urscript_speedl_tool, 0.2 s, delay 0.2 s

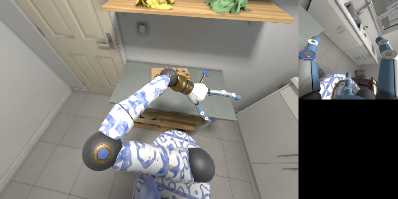R 299 393 225, 89 38 -26, -10 -40 -91, 142, tips 0 -82 147, 71 41 147, -71 41 147. Base. Camera 722, 0 85 53, 100 0 0

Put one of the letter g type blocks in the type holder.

speedl(in_tool([0.091, -0.034, -0.007, 0.31, -0.20, -0.52]), a=5)
rq_move(0)
set_thumb([0.000, 0.000, 0.000])
set_index([0.000, 0.000, 0.000])
set_middle([0.000, 0.000, 0.000])
set_base([0.000, 0.000, 0.00])
